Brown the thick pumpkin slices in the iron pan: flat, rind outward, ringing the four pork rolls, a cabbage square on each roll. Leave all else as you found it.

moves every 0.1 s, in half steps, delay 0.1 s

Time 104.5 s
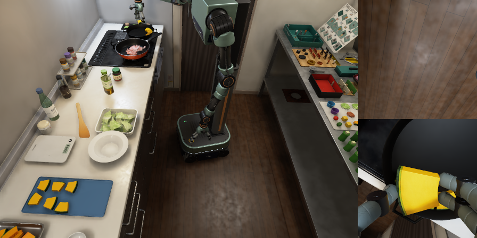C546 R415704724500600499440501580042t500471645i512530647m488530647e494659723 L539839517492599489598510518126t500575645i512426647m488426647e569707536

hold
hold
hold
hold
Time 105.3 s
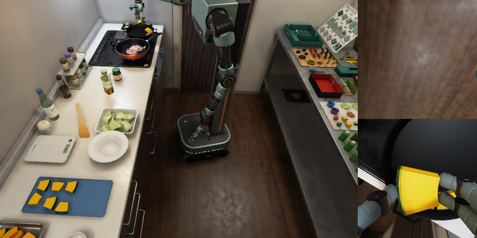C546 R416705724501600498441502581042t500471645i512530647m488530647e493659723 L539839517492599489598510518126t500575645i512426647m488426647e569707536

R501566496482512487500
R502558490484512488500
R504536487489508494500
R507516491495504497500
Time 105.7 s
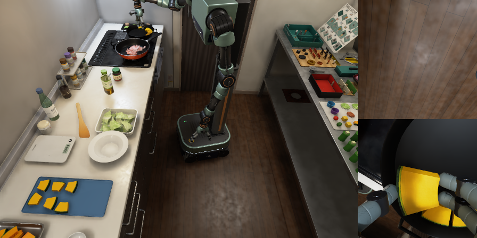C546 R415718724509599485449517584042t500471645i512530647m488530647e488666716 L539839517493599489598509518126t500575645i512426647m488426647e569707536

hold
hold
hold
hold
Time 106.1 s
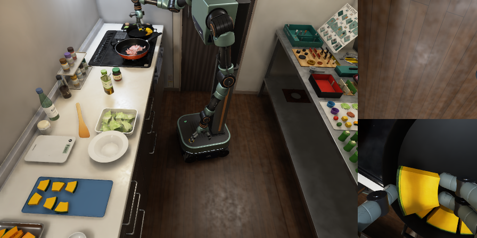C546 R416720723510598483451520585042t500471645i512530647m488530647e488667715 L539839517492599489598510518126t500575645i512426647m488426647e569707536

hold
hold
R503510495
R505524493
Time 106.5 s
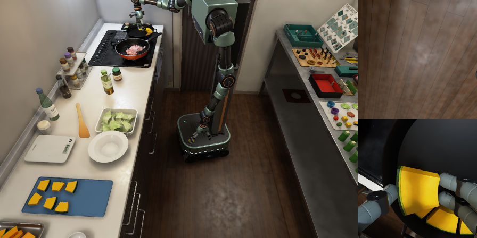C546 R416720723510598483451520585042t500471645i512530647m488530647e488667715 L539839517493599489598509518126t500575645i512426647m488426647e569707536

R507534493
R507536493500502500500
R505536495
R504530497
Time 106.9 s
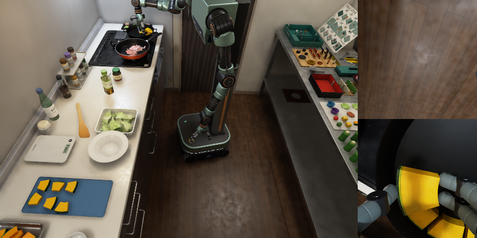C546 R417727721510598483451520585042t500471645i512530647m488530647e488670714 L539839517493599489598509518126t500575645i512426647m488426647e569707536

R502520498
R502510498t500504499i500496499m500496499
R502502498t500501500i500499500m500499500
Rt500499500i500501500m500501500
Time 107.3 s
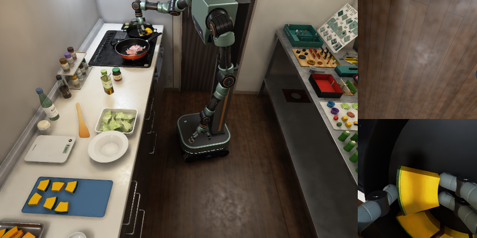C546 R417733721510598483451520585043t500471645i512530647m488530647e488672712 L539839517492599489598510518126t500575645i512426647m488426647e569707536

Rt500498500i500502500m500502500
Rt500498500i500503500m500503500
Ri500503500m500503500
Rt500499500
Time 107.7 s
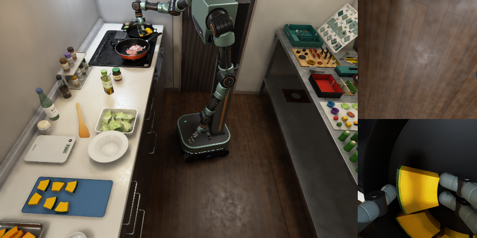C546 R417733721510598483451520585047t500468645i512532647m488532647e488672712 L539839517492599489598510518126t500575645i512426647m488426647e569707536

Ri500502500
R502498500498500500500i500502500
R504494497491500495500
R505492495485500492500t500501500i500498500m500497500
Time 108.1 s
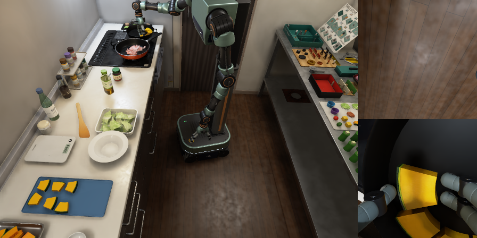C546 R417733721510598482451520585049t500468645i512533647m488533647e488672712 L539839517492599489598510518126t500575645i512426647m488426647e569707536

R507492495487500492500t500504500
R510494497491500495500t500505499i500496499m500496499
R512498496t500501500i500499500m500499500
R512500498t500503500i500497500m500497500
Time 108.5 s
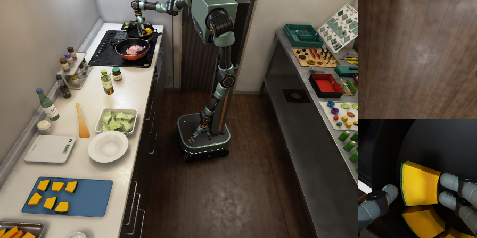C546 R418732720515595473453531583044t500471645i512532646m488531646e484671710 L539839517493599489598509518126t500575645i512426647m488426647e569707536

R510498499500500500500
Ri500495500m500495500
R504498497t500500501i500499500m500499500
Rt500503500i500498500m500498500
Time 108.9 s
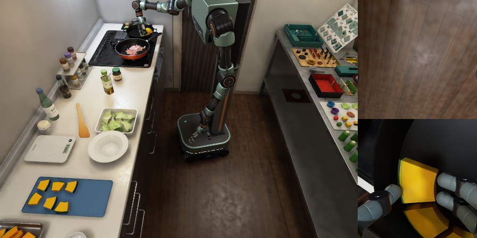C546 R419732720515595473453531583038t500473645i512529646m488528646e486671711 L539839517492599489598510518126t500575645i512426647m488426647e569707536

Rt500501500i500498500m500498500
Rt500503499
Rt500499500i500498500
hold
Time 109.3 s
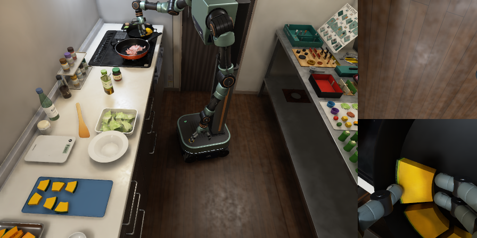C546 R419732720515595473453531583034t500475645i512527646m488526646e486671711 L539839517492599489598510518126t500575645i512426647m488426647e569707536

hold
hold
R502490502500498498500
R503480504
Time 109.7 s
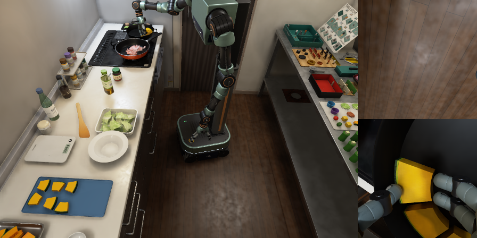C546 R419732720515595473453531583034t500474645i512526646m488525646e486671711 L539839517493599489598509518126t500575645i512426647m488426647e569707536

R502464502
R500448502502502502500t500496500i500503500m500504500
R497438505512510502500
R493430507523520505500t500496500i500504500m500504500
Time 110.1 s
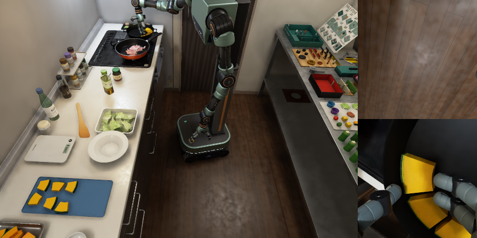C546 R419726721516595473453531583036t500473646i512526646m488526646e486669713 L539839517492599489598510518126t500575645i512426647m488426647e569707536

R490428499529534506500t500496500i500505500m500504500
R486428490531546507500t500496500m500504500
R481436479528554510500t500495500i500505500m500505500
R474448472520554511500
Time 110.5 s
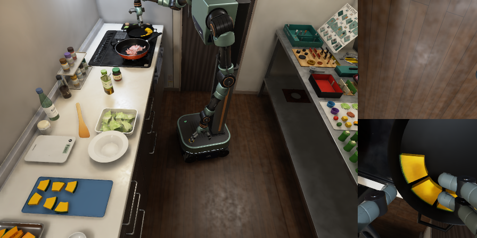C546 R416711722508599491474511596046t500468646i512531646m488531646e490664718 L539839517492599489598510518126t500575645i512426647m488426647e569707536

R476470477511544506500
R482486485505530503500
R491496493500514502500
hold
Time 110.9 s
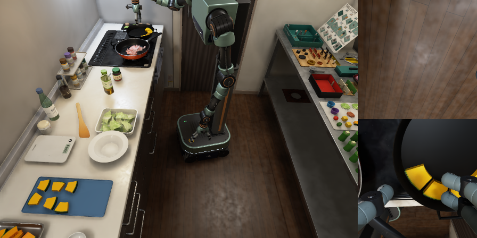C546 R411704717501600500506500600053t500465646i512534646m488534646e487665716 L539839517493599489598509518126t500575645i512426647m488426647e569707536

hold
R504496499500500500500
hold
hold
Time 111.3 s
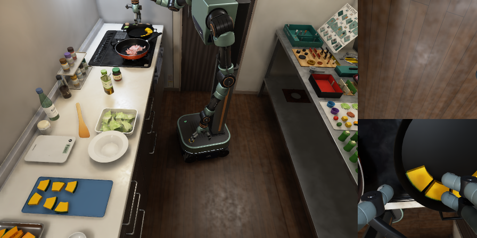C546 R410704717500600500508500600053t500465646i512534646m488534646e487666716 L539839517492599489598510518126t500575645i512426647m488426647e569707536

B501501501
B504504505
B509508510
B515513516
